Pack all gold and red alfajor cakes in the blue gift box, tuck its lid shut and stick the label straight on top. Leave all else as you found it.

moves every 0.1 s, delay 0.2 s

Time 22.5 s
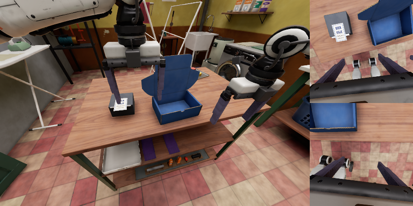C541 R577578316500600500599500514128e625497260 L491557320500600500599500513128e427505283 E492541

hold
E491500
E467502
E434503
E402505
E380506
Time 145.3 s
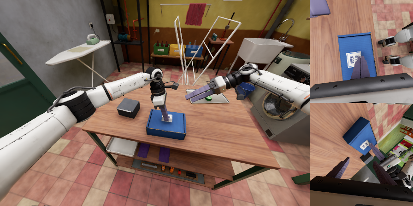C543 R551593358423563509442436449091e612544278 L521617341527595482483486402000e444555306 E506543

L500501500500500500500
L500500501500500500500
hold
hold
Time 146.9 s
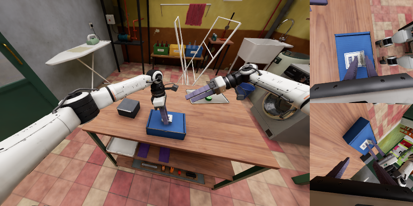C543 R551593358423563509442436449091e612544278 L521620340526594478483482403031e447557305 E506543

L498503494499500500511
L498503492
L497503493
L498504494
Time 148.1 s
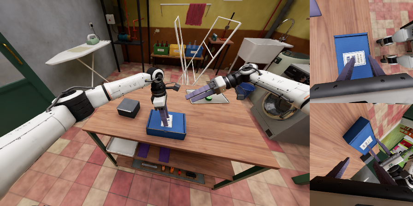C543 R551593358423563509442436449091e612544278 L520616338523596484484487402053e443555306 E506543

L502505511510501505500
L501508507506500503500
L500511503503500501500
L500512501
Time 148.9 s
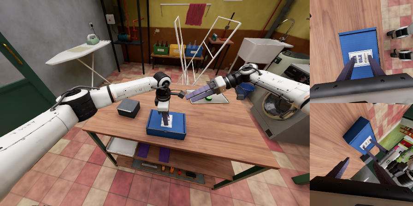C543 R551593358423563509442436449091e612544278 L522622344516599501483503401053e446554306 E506543

L500499500
L500492499
L499480493
L497471485500500500527
L495469473
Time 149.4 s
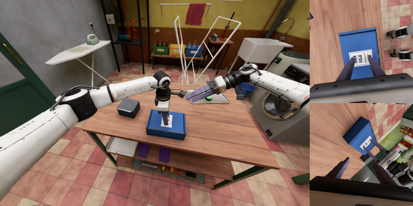C543 R551593358423563509442436449091e612544278 L521620343515599501483503401053e446554306 E506543

L494472464
L494475464
L494479468
L496485477
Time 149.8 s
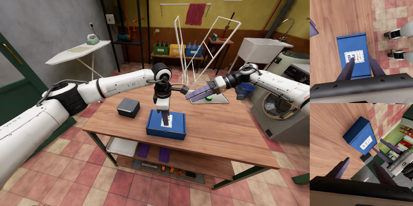C543 R551593358423563509442436449091e612544278 L520608332516599501483504401056e439549307 E506543

L498491486
L499496493
hold
hold
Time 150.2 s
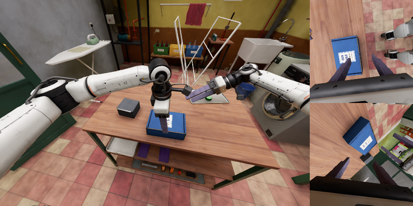C543 R551593358423563509442436449091e612544278 L518601322516599501484504401080e435547307 E506543

hold
hold
hold
hold
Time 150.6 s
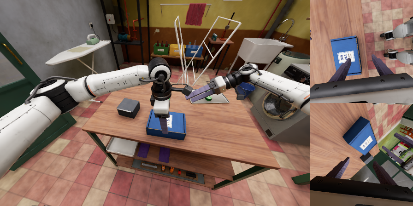C543 R551593358423563509442436449091e612544278 L518600321515599501483503401080e435547307 E506543

hold
hold
hold
hold
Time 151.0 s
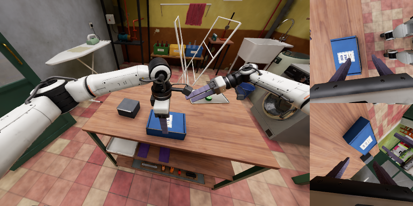C543 R551593358423563509442436449091e612544278 L518600321515599501483503401080e435547307 E506543

hold
hold
hold
hold
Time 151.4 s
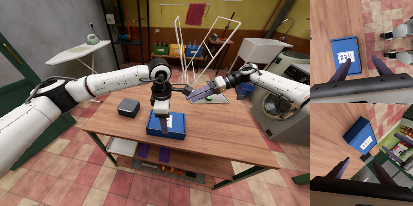C543 R551593358423563509442436449091e612544278 L518600321515599501483503401080e435547307 E506543

done
